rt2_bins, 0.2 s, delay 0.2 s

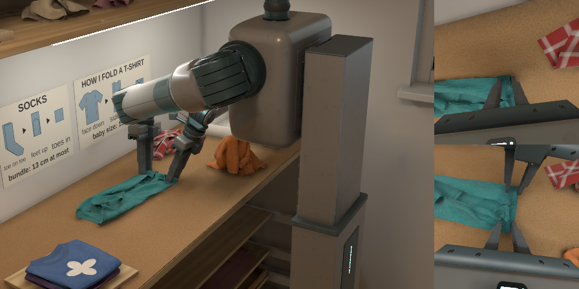R 485 -157 18, 39 12 -91, 2 -99 -13, 27. L 601 -161 16, -5 13 -99, 0 -99 -13, 27. Base. Camera -591 1394 892, 47 -80 -37, -86 -50 -1

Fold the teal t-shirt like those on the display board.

0 128 128 128 127 127 129 211 128 128 128 129 127 130 210 128 128 128
